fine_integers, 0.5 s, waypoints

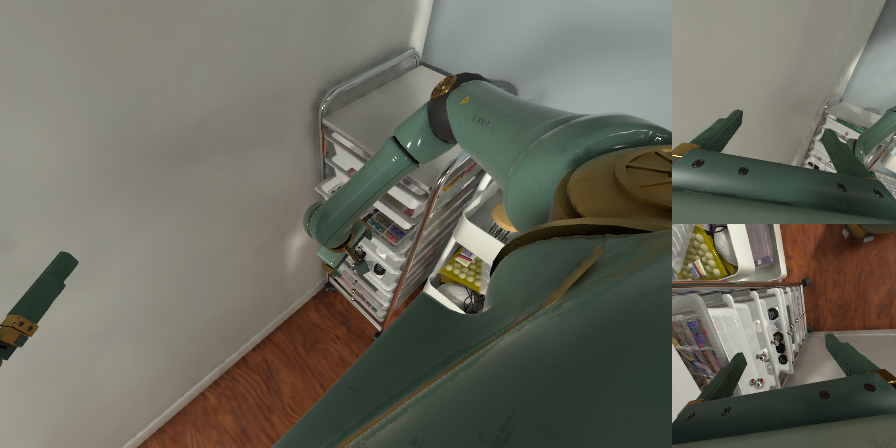R 391 -354 682, -1 -37 -93, -5 93 -37, 109. L 502 89 1041, 65 -76 -6, -76 -65 -1, 110. Camera 131 -51 1336, 44 -41 -80, -69 -72 0
39095,-35439,68245,718,-30650,5832,10944,50169,8929,104116,17675,-8249,16628,11000

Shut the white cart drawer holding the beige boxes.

39291,-38438,68074,46,-30622,6280,11000,50160,8928,104131,17675,-8247,16632,11000
